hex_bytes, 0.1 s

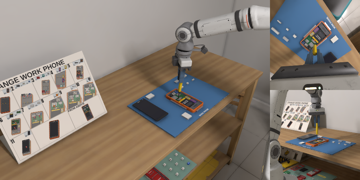R 207 637 994, 0 100 0, 11 0 -99, 13. Camera 775, 0 58 82, 100 0 0

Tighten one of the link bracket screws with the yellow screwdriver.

800808800800800A5CF0F
